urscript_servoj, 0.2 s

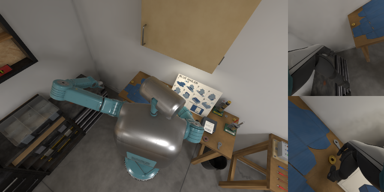R joints 49 1 -56 61 5 -68 61, 584 -34 25, 0 1 -100, 99 -14 0, 26, tips 16 18 106, 16 76 107, 7 43 75. L joints 32 121 -64 122 79 -26 38, 285 525 192, -17 -4 -98, -95 -26 17, 96, tips 15 12 123, 21 -106 124, 4 -106 125. Torso joints 373. Base. Camera -275 -22 1149, 55 14 -82, 30 -95 4
servoj([0.8561, 0.0250, -0.9847, 1.0645, 0.0918, -1.1781, 1.0563]) # right
rq_move(185) # right
set_thumb([0.016, 0.018, 0.106]) # right
set_index([0.016, 0.076, 0.107]) # right
set_middle([0.007, 0.043, 0.075]) # right
servoj([0.5623, 2.1182, -1.1118, 2.1378, 1.3738, -0.4497, 0.6546]) # left
rq_move(0) # left
set_thumb([0.015, 0.012, 0.123]) # left
set_index([0.021, -0.106, 0.124]) # left
set_middle([0.004, -0.106, 0.125]) # left
set_torso([0.373])
set_base([0.000, 0.000, 0.0000])

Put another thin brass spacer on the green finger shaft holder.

servoj([0.8724, -0.0198, -0.9828, 0.9171, 0.0796, -1.0799, 1.0607]) # right
set_index([0.016, 0.075, 0.107]) # right
set_middle([0.007, 0.043, 0.074]) # right
